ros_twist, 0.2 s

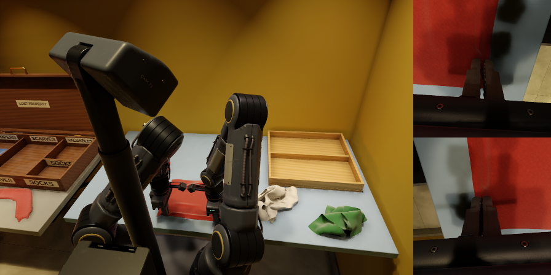R 311 -101 793, 0 0 -100, 100 -1 0, 2. L 317 106 793, 0 0 -100, -100 1 0, 4. Base. Camera -358 -233 1634, 81 17 -56, 16 -98 -7

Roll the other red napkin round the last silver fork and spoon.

right_twist: {linear: {x: 0.000, y: 0.000, z: 0.000}, angular: {x: 0.00, y: 0.00, z: 0.00}}
right_gripper: {position: 0.000}
left_twist: {linear: {x: 0.002, y: 0.001, z: 0.000}, angular: {x: 0.00, y: 0.00, z: 0.00}}
left_gripper: {position: 0.000}
cmd_vel: {linear: {x: 0.000, y: 0.000}, angular: {z: 0.00}}
